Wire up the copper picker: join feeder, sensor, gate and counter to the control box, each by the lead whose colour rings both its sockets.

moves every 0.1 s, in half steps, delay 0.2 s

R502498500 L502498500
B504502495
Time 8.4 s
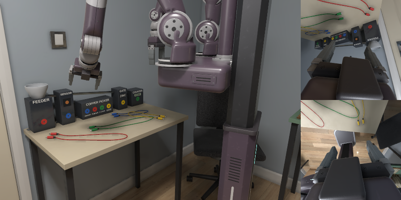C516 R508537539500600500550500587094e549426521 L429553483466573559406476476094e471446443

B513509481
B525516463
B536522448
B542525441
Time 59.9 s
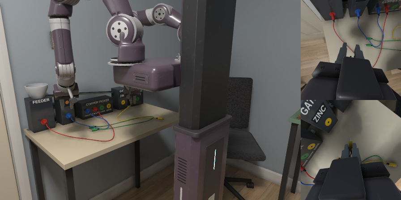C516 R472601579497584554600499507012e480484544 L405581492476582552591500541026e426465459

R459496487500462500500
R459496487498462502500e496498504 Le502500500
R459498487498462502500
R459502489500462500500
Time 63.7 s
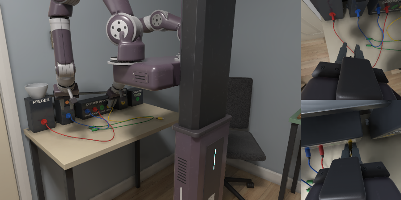C516 R437607582462584538571500571012e479493548 L404582493476582552591500541026e427465459

hold
R504496496500500500515
hold
hold
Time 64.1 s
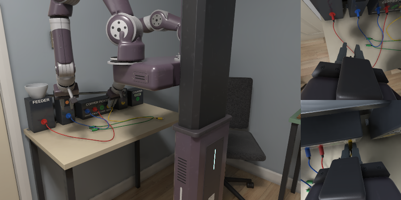C516 R437607582462584539571500570012e479493548 L405581493476582552591500541026e427465459

hold
R504496498
R513474491
R526452480500504500500
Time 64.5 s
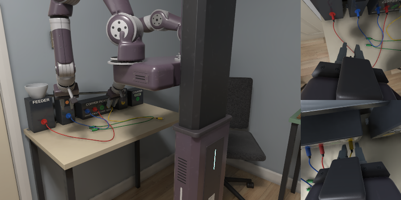C516 R438607581462584539571500570027e479493548 L405581492476582552591500541026e427465459

R542446471500514500500
R553454468500522500500
R554474474500530500500
R552494480500536500500
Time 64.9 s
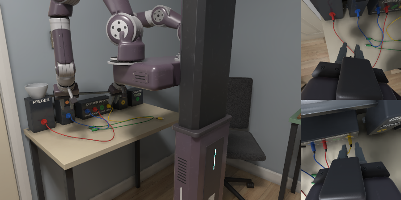C516 R442599577463584540574500567027e480483545 L405581492476582552591500541026e427465459

R551502484500536498500
R551502484502536498500
R551502482502536500500
R549504482500536500500
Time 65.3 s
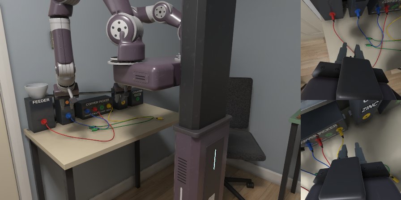C516 R453596572474584548588500547027e479479540 L405581492476582552591500541026e427465459

R549504484500536500500
R549504484500536500500
R549502482500536498500
R551502482500536498500
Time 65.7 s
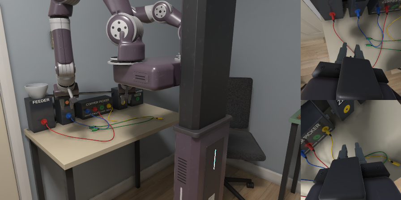C516 R464597569488584553598500521027e477480535 L405581492476582552591500541026e427465459

R549504482500536500500
R549504482502534500500
R549504482502536500500
R549502482500536500500
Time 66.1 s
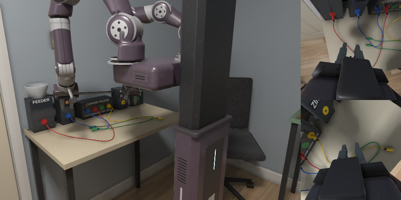C516 R474598565503584554600500494027e476480532 L405581492476582552591500541026e427465459

R549502482500536500500
R549502482500536500500
R550504480500536500500
R550504480500536500500
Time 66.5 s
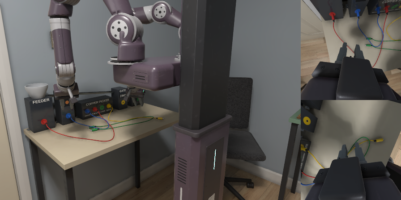C516 R485599560518584552594500467027e475481530 L405581492476582552591500541026e427465459

R549504482500534498500
R547510481500534498500
R539534485500528500500
R529558488500522502500
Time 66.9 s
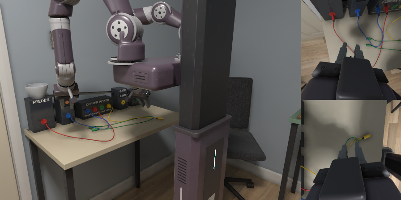C516 R495600556531584545582500443027e475483530 L405581492476582552591500541026e427465459

R521562493498512500500
R508554497498504500500
R502540498
R502526500
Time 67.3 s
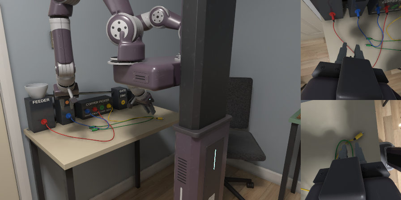C516 R502611554539584539571500430027e474494532 L405581492476582552591500541026e427465459

R502516500
R502512500
R500506500
hold
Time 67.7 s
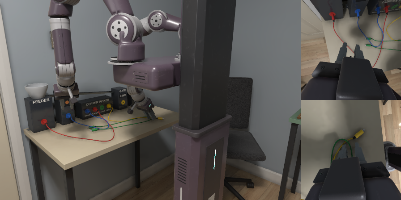C516 R502618553539584539571499430027e474500532 L405581492476582552591500541026e427465459

hold
R500502500500500500474
hold
hold
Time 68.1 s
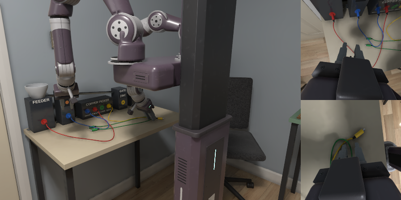C516 R502618553539584539571500429026e474501532 L405581492476582552591500541026e427465459

hold
hold
hold
hold
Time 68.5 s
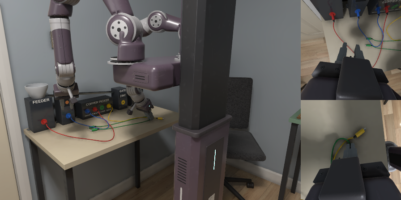C516 R501618554539583539571500429003e474501532 L405581492476582552591500541026e427465459

R516482495498498500500
R529464494498496500500
R543464491
R563476489
R575488487
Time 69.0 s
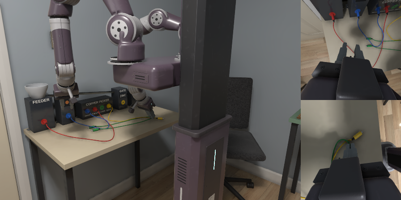C516 R504614553538584539572500431002e475497532 L405581492476582552591500541026e427465459

R581496492500498500500
R580500506
R577502520e534522553
R568502531502498500500
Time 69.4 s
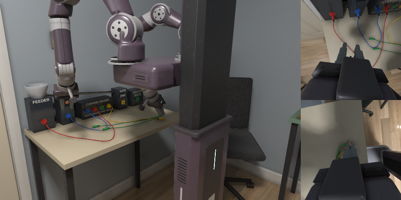C516 R519611551538584539573500431002e479497533 L405581492476582552591500541026e427465459

R561504541502496500500
R557504546500496500500
R555504548500496500500
R553506548502496498500
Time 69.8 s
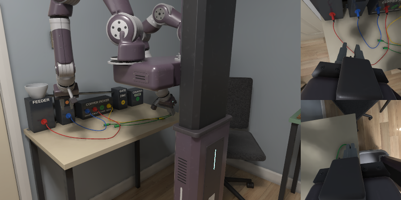C516 R534612557537584540574500432002e490501548 L405581493476582552591500541026e427465459

R551510546502496498500
R541516539
R530520528
R515514515
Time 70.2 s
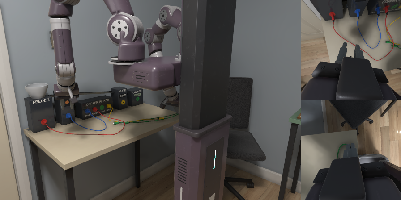C516 R545614568536584541575500434002e508503566 L405581493476582552591500541026e427465459

R506502504
hold
hold
hold
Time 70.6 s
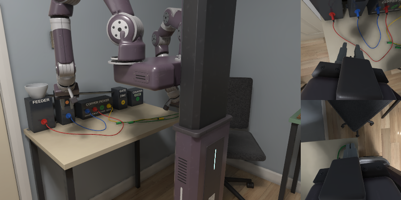C516 R549617572536584542576500435002e516506571 L405581493476582552591500541026e427465459

R496498494500490502500
R493498489500482502500
R493498489500480500500
R493500491500482500500
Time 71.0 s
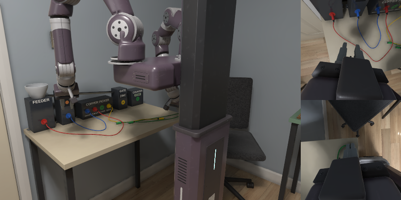C516 R549617571534584542578500437002e516506571 L405581493476582552591500541026e427465459

R490502493500482500500
R490502495500484500500
hold
hold
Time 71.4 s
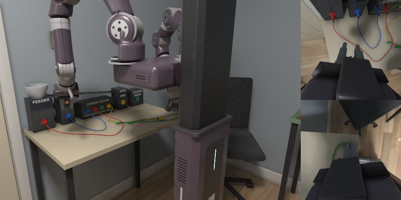C516 R547617569528584547586500449002e515508569 L405581493476582552591500541026e427465459

hold
R502500498500500500524
hold
hold
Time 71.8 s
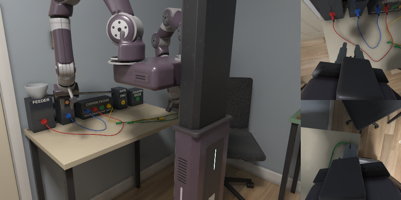C516 R546617569526584548588500452002e515508569 L405581493476582552591500541026e427465459

hold
R497484492
R489460479
R480444472500508500500
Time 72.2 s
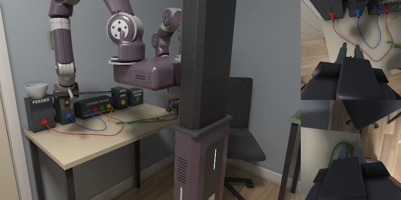C516 R546617569526584548588500452026e515508569 L405581493476582552591500541026e427465459

R470442472502518500500
R466452475502528500500
R465470483500534500500
R467484488500536500500
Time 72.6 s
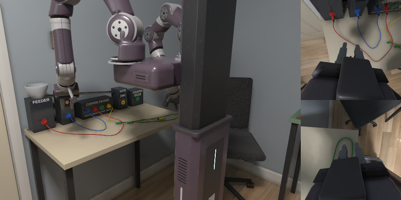C516 R542607564529584546585500447026e503498561 L405581493476582552591500541026e427465459

R469490492500536500500
R469490492500536500500
R469488490500536500500
R467488490500536500500
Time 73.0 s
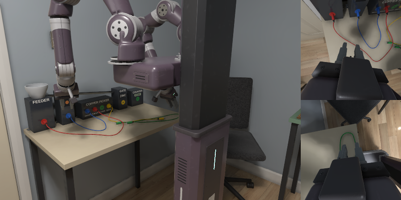C516 R534602561540584537568500426026e492489552 L405581493476582552591500541026e427465459

R467490492500536500500
R467492492500538500500
R467492490500536500500
R467500488500534500500
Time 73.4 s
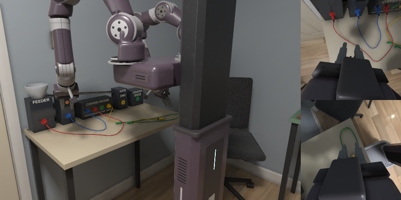C516 R526600559549584525545501411026e486484551 L405581492476582552591500541026e427465459

R465514487500534500500
R465528485500530500500
R467536486498522502500
R477530488498514502500
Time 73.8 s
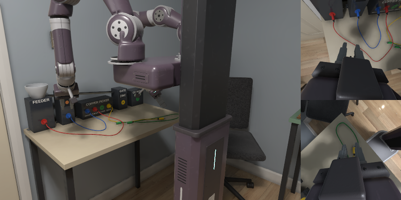C516 R518601556554584512520501402026e482484552 L405581492476582552591500541026e427465459

R490514493
hold
hold
hold
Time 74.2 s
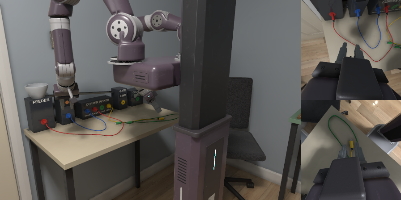C516 R512607554555584505509500400026e480489551 L405581493476582552591500541026e427465459

hold
R508524503502502500497
R512546505
R512550505500500500500
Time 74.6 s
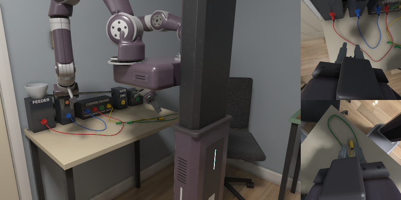C516 R512607554554584505509500400025e480489551 L405581492476582552591500541026e427465459

R508542503
R506526500
R502514498
R502506498
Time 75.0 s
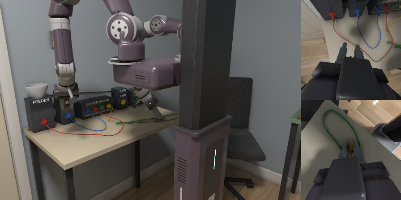C516 R514618555555583504508500400023e481500553 L405581493476582552591500541026e427465459

R502506498500500502476
hold
hold
hold
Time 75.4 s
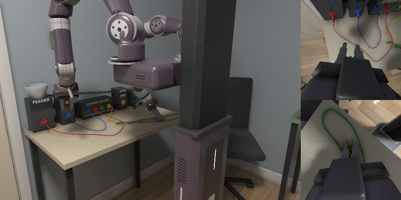C516 R514618555555584505508501400012e481501553 L405581492476582552591500541026e427465459

hold
hold
R504474498498490500500
R504442500498480500500
R503430512500474500500
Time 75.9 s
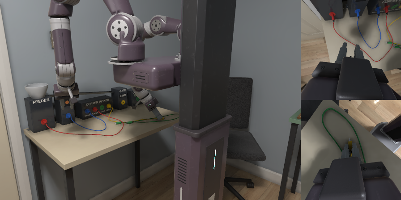C516 R514618555554584506509500400011e481501553 L405581492476582552591500541026e427465459

R506438523500470500500
R509458537500466500500
R510480551500462498500
R512492557500460498500
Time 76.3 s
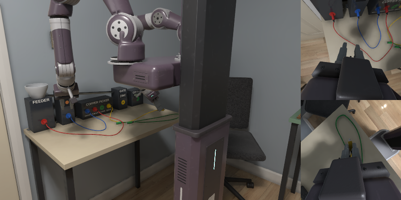C516 R515604558551584516530500405011e481488551 L405581492476582552591500541026e427465459

R512496557500460500500
R510496557502462502500
R510496555502462500500
R508496555502460500500
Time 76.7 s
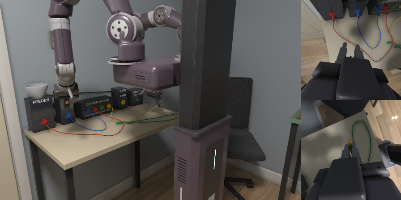C516 R517603571545584530557499418011e486485555 L405581493476582552591500541026e427465459

R504496554500460500500
R498496548500462500500
R493496542500462500500
R483496535502460502500
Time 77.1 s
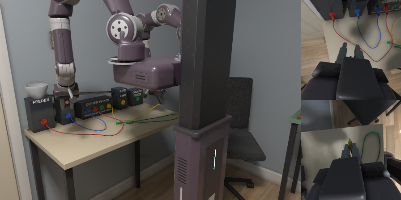C516 R518602583535584542578499437012e493485561 L405581493476582552591500541026e427465459

R476496526502460502500
R468496520500462500500
R461496513500462500500
R453496507500462502500
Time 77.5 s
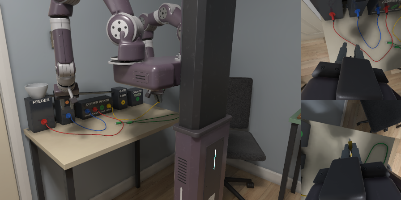C516 R514601590520584551593500463012e497485564 L405581493476582552591500541026e427465459

R448498502500462502500
R446498500500462500500
R444496500500462500500
R442496500500462502500
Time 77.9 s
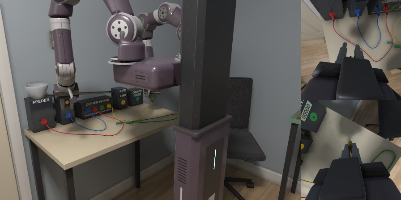C516 R503601591505584555600500492012e496484563 L405581493476582552591500541026e427465459

R442496498498460502500
R444496498498460500500
R444496498500462500500
R446496498500462502500
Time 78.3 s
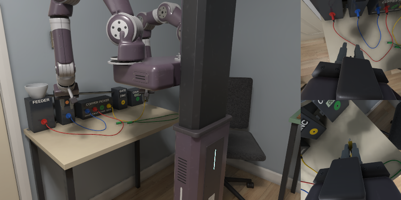C516 R490600591489584553598500521012e495483561 L405581493476582552591500541026e427465459

R446498498500462502500
R446502500498462502500
R446508504498462500500
R449522514500466500500
